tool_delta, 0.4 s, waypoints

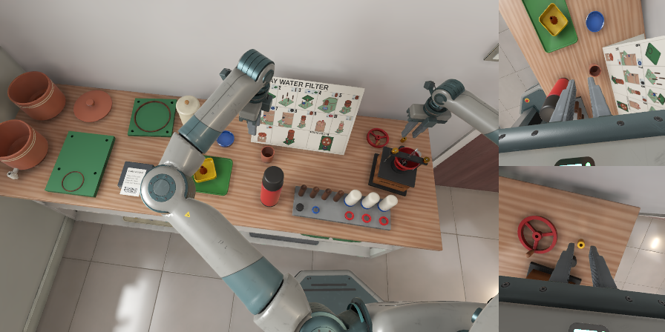R 629 1068 603, 0 100 0, 100 0 -8, 30. L 14 827 492, 0 100 0, 33 0 95, 25. Base. Camera 1827, 0 92 40, 100 0 0

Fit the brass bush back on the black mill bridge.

R500499544500500500500 L500500500500500500500 B500500500
